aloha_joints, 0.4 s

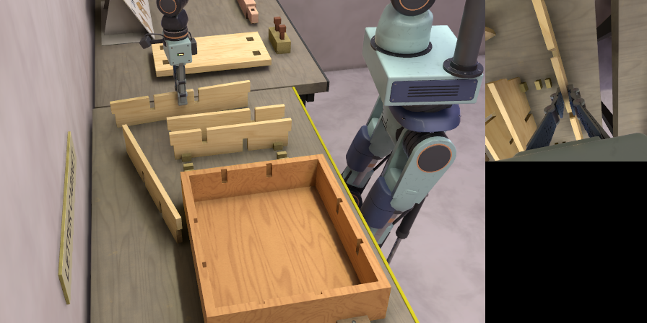R joints 3 55 -10 84 12 43 -32, 594 -94 64, 0 0 -100, 25 -97 0, 11. Torso joints 424. Base. Camera 462 1353 920, -2 -80 -60, -100 3 -1
[0.051, 0.957, -0.173, 1.457, 0.207, 0.749, -0.555, 0.08, 0.424, 0.000, 0.000, 0.000]

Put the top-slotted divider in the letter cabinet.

[0.047, 0.916, -0.175, 1.474, 0.200, 0.772, -0.554, 0.01, 0.424, 0.000, 0.000, 0.000]
